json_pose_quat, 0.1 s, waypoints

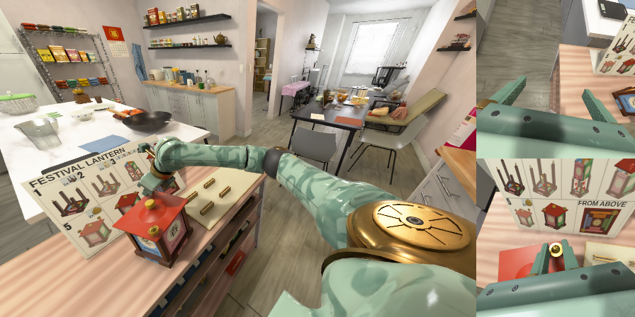R 627 -130 194, 54 31 -78, 50 -87 0, 24. L 466 372 293, 67 0 -74, 0 -100 1, 110. Base. Head -45 33. Camera 138 -63 573, 59 -59 -54, -71 -71 0
{"right": {"position": [0.627, -0.130, 0.194], "rotation": [0.086, -0.911, -0.244, -0.322], "gripper": 0.024}, "left": {"position": [0.466, 0.372, 0.293], "rotation": [0.004, 0.933, 0.003, 0.359], "gripper": 0.110}, "base": [0.000, 0.000, 0.000], "head": [-0.783, 0.574]}

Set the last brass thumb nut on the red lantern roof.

{"right": {"position": [0.627, -0.130, 0.190], "gripper": 0.020}, "left": {"position": [0.465, 0.371, 0.293], "rotation": [0.006, 0.932, 0.008, 0.363]}, "base": [0.000, -0.001, -0.001]}
